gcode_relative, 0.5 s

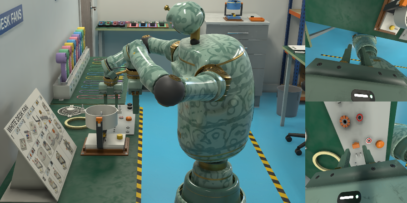R 414 -339 59, 0 1 -100, -99 16 0, 38. L 367 184 242, -1 -1 -100, -18 -98 1, 26. Base. Camera 577 1683 807, -17 -93 -33, -98 17 1

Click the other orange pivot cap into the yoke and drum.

T1 G91 G1 X1.1 Y0.1 Z-27.4
